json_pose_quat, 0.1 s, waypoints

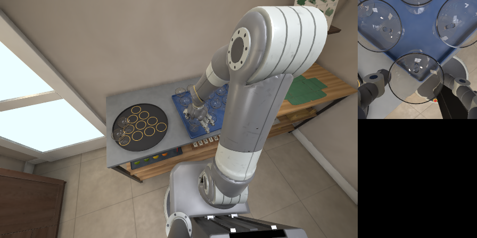R 455 18 148, 8 -5 -100, -55 -83 -1, 84, tips 0 -57 176, 30 109 170, 0 50 178, -30 102 173. Camera 11 153 859, 55 -3 -84, -5 -100 0
{"arm": {"position": [0.455, 0.018, 0.148], "rotation": [0.010, 0.956, -0.288, 0.044], "gripper": 0.084, "thumb": [0.000, -0.057, 0.176], "index": [0.030, 0.109, 0.170], "middle": [0.000, 0.050, 0.178], "ring": [-0.030, 0.102, 0.173]}}

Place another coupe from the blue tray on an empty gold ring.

{"arm": {"position": [0.445, 0.050, 0.175], "rotation": [0.007, 0.974, -0.221, 0.045], "gripper": 0.069, "thumb": [0.000, -0.052, 0.176], "index": [0.030, 0.108, 0.170], "middle": [0.000, 0.042, 0.177], "ring": [-0.030, 0.101, 0.174]}}
